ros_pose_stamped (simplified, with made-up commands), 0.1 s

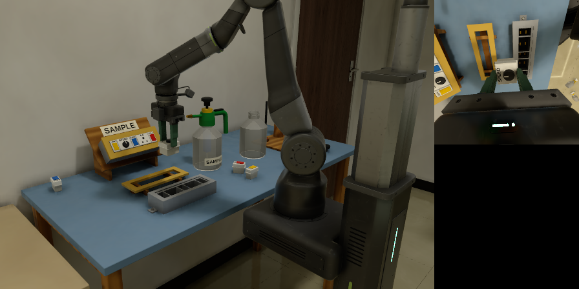R 452 171 182, 0 0 -100, -100 -3 0, 43. Base. Camera -470 839 548, 68 -66 -32, -69 -72 1
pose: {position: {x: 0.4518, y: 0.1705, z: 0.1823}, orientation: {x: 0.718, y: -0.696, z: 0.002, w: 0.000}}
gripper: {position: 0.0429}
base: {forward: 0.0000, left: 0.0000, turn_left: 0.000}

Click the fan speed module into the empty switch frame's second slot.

pose: {position: {x: 0.4103, y: 0.1924, z: 0.1590}, orientation: {x: 0.715, y: -0.699, z: -0.002, w: 0.002}}
gripper: {position: 0.0345}
